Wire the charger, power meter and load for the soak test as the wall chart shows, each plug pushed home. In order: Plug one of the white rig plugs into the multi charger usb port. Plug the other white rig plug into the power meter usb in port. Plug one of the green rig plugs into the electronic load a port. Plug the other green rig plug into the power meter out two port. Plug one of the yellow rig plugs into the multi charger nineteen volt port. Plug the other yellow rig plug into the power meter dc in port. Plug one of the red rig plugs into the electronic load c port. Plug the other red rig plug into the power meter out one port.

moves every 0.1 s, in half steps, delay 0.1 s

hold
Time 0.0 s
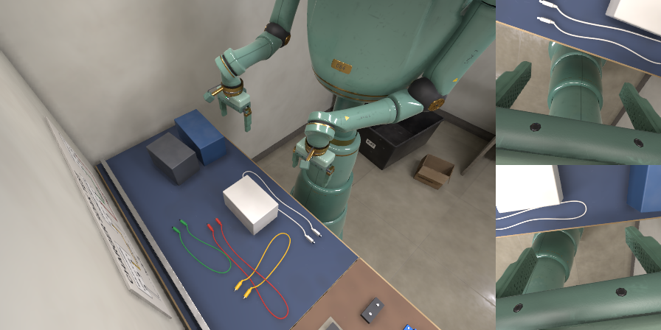C551 R479658427499600499429500570110e517611489 L542681385500600500429500570110e611612400

Le501500489
Le505500473
Le506500464
hold
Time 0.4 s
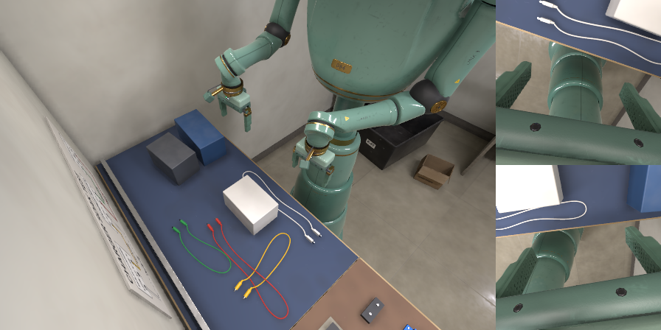C551 R479658427499600499429500570110e517611489 L542681385500600500429500570110e611612397

hold
hold
hold
B500500504
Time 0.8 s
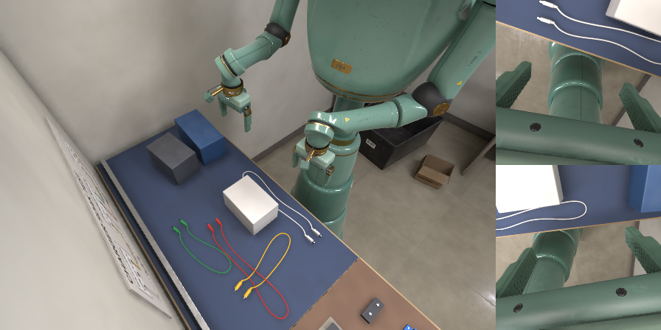C551 R479658427499600499429500570110e517611489 L542681385500600500429500570110e612612395

L500498500 B499500514
B497501526
B496501538
B495501550
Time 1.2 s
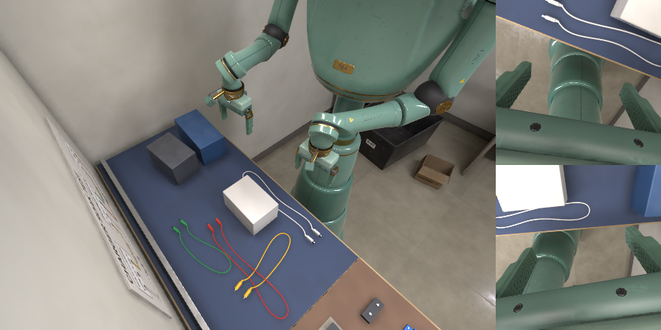C551 R480658422500600499425500566110e516611487 L546681383500600500425500566110e614612396

B495502560
B494502568
B493501573
B493501577
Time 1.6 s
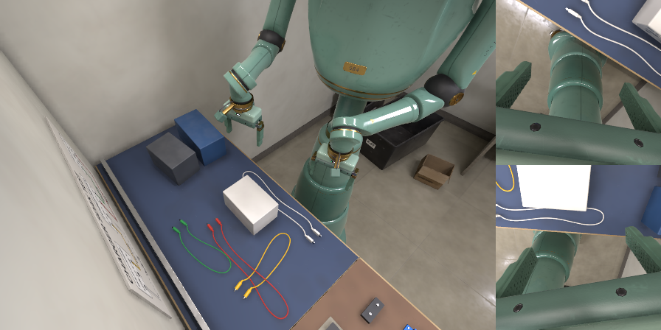C551 R488658405500600499414500551110e512611477 L559681379500600500414500551110e624612404

R501498503 B493502579
B492502578
B493502576
B494502569
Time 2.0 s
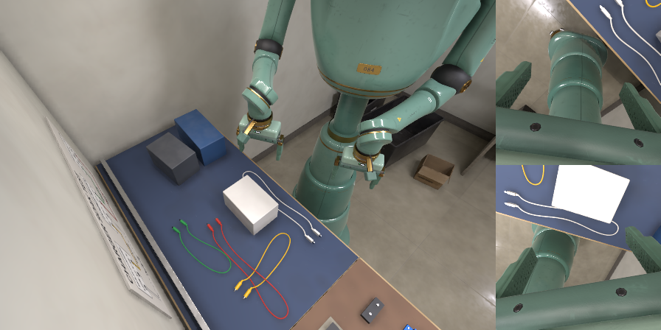C551 R502658387500600499405500530110e508611462 L577681378500600500405500530110e634612417

B494502562
B495501554
B496501543
B497501531
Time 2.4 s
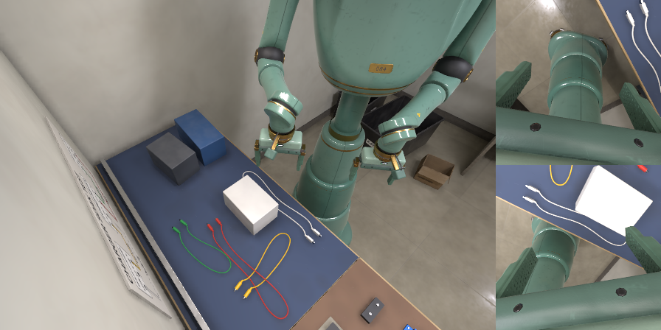C551 R515658375500600499401500513110e509611449 L591681380500600500401500513110e641612428

B498500518
hold
hold
hold
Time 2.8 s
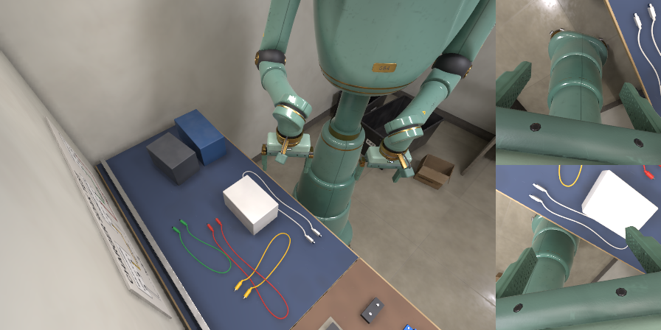C551 R519658373500600499400500509110e509611445 L594681380500600500400500509110e642612432

hold
hold
Re488496498
R500498500e456488492
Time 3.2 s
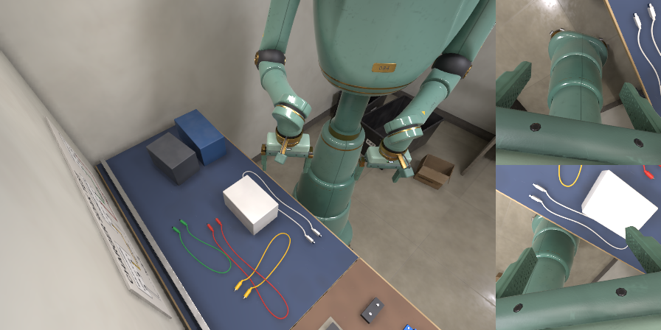C551 R519658373500600499400500509110e509611446 L594681380500600500400500509110e642612432

Re428478486
Re419468481
Re422462476
Re427460472
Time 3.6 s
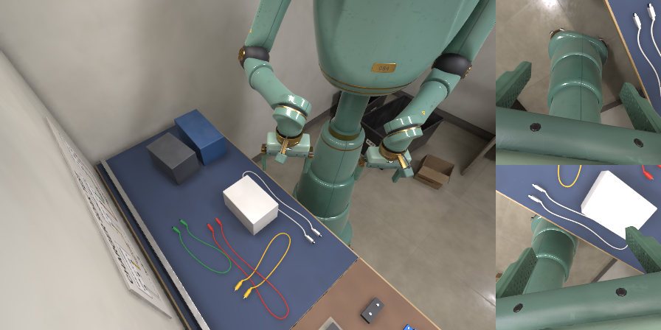C551 R519658373499600499400499509110e497606443 L594681380500600500400500509110e642612432

Re433458468
Re446462470
hold
hold
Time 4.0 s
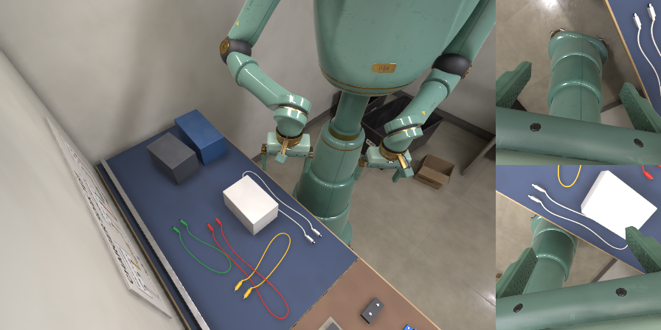C551 R519658373499600499400499509110e483598437 L594681380500600500400500509110e642612432

hold
R509480496500494500460 L513476484493502501460
R517456489500488500460 L526452464486504501460
R528430481501480498460 L537430445481504501460
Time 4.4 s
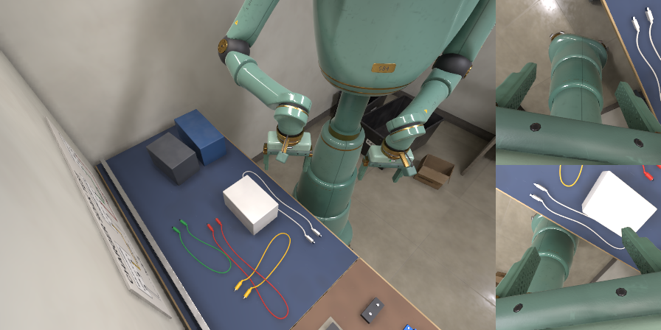C551 R520655372500600499400500506086e482597436 L596677378500600496400500510083e643612433

R535416478501476498460 L544418433478504502460
R538406473500472500463 L549410427476506503460
R540400472502470501500 L551404423473506504490e544494478
R540400472502472501500 L551402423471506503500e545492472
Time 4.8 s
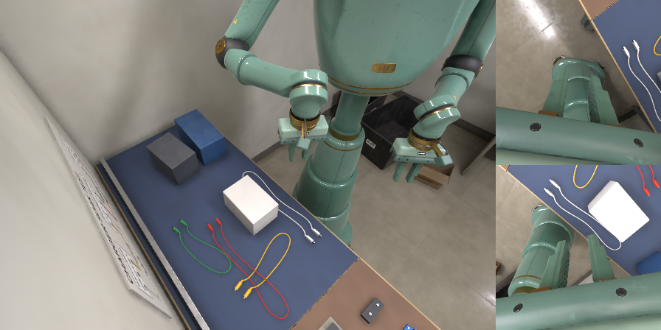C551 R527637368500600499401500488024e482594426 L605660364497598480401500513024e649612432

R539406474502474501500 L551402423471506503500e542490468
R532424479501478498500 L550404425473508504500
R524442486501484498500 L548402424475508504500
R513468493 L548400424472506505500
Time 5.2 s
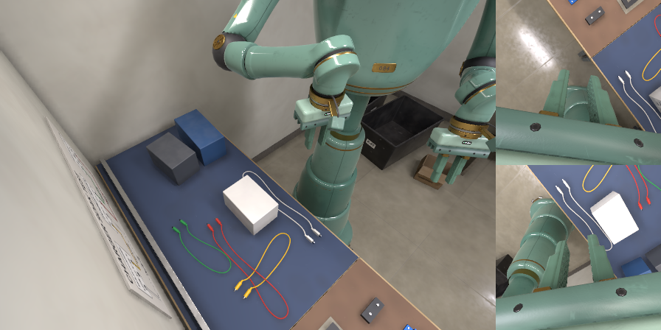C551 R534621363500600499404500472024e482585411 L614642350494593464402500518024e658610426

L547400426472506505500
L548402428474506506500
L544408433477506505500
L538422443479504505500
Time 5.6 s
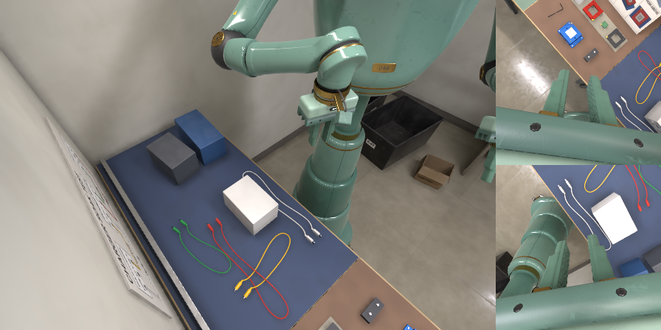C551 R535617362500600500405500469024e482582408 L625619332487583446403500523024e666607417

L529438454482504504500
L516464475
hold
hold
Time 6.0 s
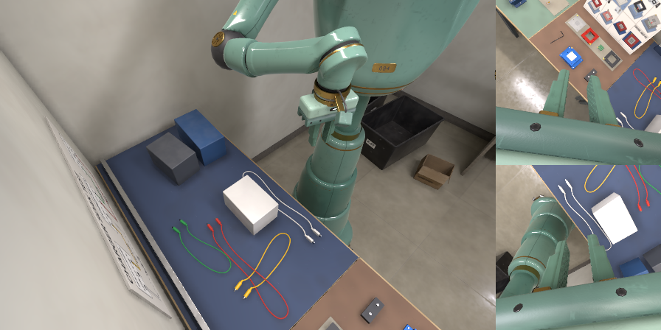C551 R535617362500600500405500469024e482582408 L630608324484577438403500526024e671603411

R500498500500498500500
hold
hold
hold
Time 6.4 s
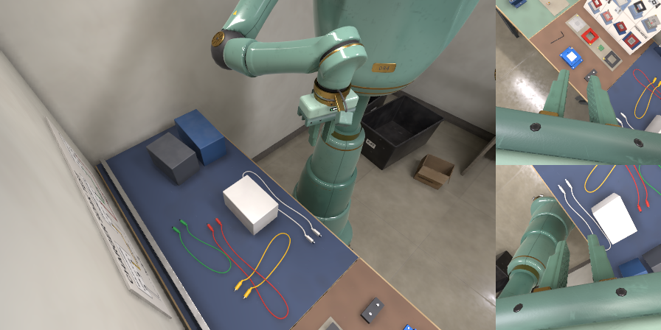C551 R535617362500600500405500468024e482582408 L630608324484577438403500525024e671603411

R499500502
hold
L501500503
hold
hold
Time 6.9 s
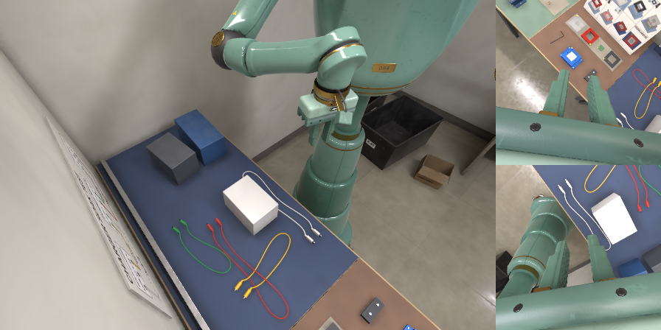C551 R535617362500600500405500468024e482582408 L630609325484577438403500525024e671603411

hold
R500500500 L500500500
R500506500e494496494 L500506500e507504499
R502514501e485492490 L500514500e509512500
R502522501e482494488 L499520502e504522500
